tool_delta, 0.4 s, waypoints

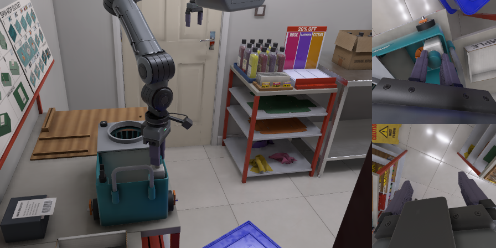R 64 407 2039, 0 100 0, 70 0 72, 94. L -65 567 817, 0 100 0, -31 0 -95, 27. Base. Camera 795, 2 48 88, 100 -4 0

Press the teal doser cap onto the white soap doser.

R500500500 L500500504500500500488 B500500500
